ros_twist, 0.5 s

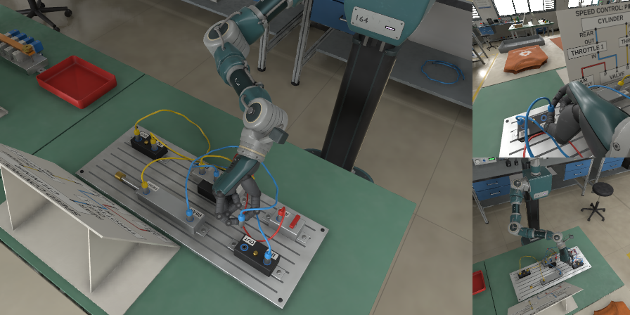R 714 8 97, 37 54 -76, 82 -57 -1, 3, tips 17 34 106, 18 58 108, 6 45 62, -10 43 56, -22 42 50. Base. Camera 1082 217 782, -56 -35 -75, -56 83 3

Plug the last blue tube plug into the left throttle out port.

twist: {linear: {x: 0.001, y: 0.002, z: -0.020}, angular: {x: 0.00, y: 0.00, z: 0.00}}
gripper: {position: 0.000}
thumb: {thumb_x: -0.001, thumb_y: -0.014, thumb_z: 0.008}
index: {index_x: -0.002, index_y: 0.012, index_z: 0.006}
middle: {middle_x: 0.000, middle_y: 0.000, middle_z: 0.000}
ring: {ring_x: 0.000, ring_y: 0.000, ring_z: 0.000}
little: {little_x: 0.000, little_y: 0.000, little_z: 0.000}
cmd_vel: {linear: {x: 0.000, y: 0.000}, angular: {z: 0.000}}
